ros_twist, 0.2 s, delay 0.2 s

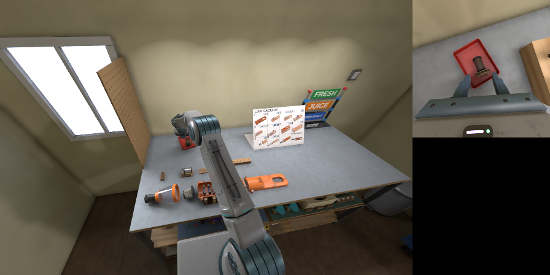R 784 148 887, 42 -13 -90, -24 -97 3, 50. Base. Head -10 40. Camera 7 136 1527, 75 -13 -64, -17 -99 0

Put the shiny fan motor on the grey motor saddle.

twist: {linear: {x: -0.238, y: 0.014, z: 0.024}, angular: {x: -0.10, y: -0.16, z: -1.40}}
gripper: {position: 0.052}
cmd_vel: {linear: {x: 0.000, y: 0.000}, angular: {z: 0.00}}
head: {pan: 0.00, tilt: 0.00}
